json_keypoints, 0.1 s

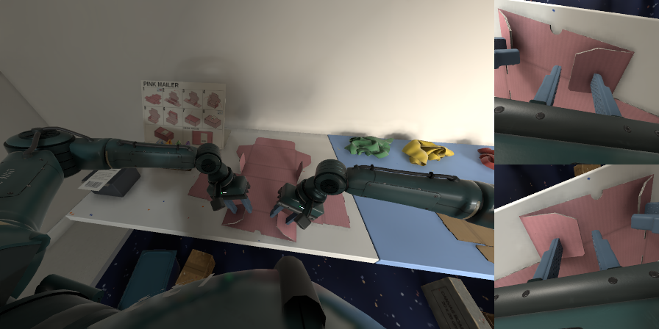R 392 -22 43, 0 38 -93, 0 93 38, 44. L 393 103 42, 0 -38 -93, 0 93 -38, 44. Base. Head 13 42. Camera 111 19 494, 72 17 -67, 23 -97 0
{"right": {"points": [391.7, -67.3, 154.3, 391.8, -51.2, 31.2, 391.9, 7.7, 55.3]}, "left": {"points": [392.3, 147.7, 152.8, 392.9, 132.3, 29.6, 392.6, 72.9, 53.7]}, "base": [0.0, 0.0, 0.000], "head": [0.228, 0.734]}

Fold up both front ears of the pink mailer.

{"right": {"points": [391.5, -71.9, 174.1, 391.5, -70.7, 50.0, 391.6, -9.4, 66.9]}, "left": {"points": [392.5, 152.1, 173.5, 393.5, 151.8, 49.3, 393.1, 89.8, 66.0]}, "base": [-0.2, -0.1, 0.000]}
